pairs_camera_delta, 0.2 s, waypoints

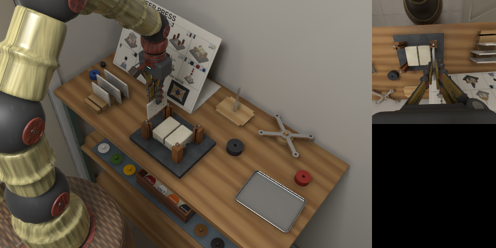R -94 -84 1219, -3 63 78, -75 -53 40, 5. Base. Camera 1081, 3 -62 -78

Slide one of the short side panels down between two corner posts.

position x=+0 y=+3 z=+5 grip=-5 | base forward=+0 left=+0 turn_left=+0.0
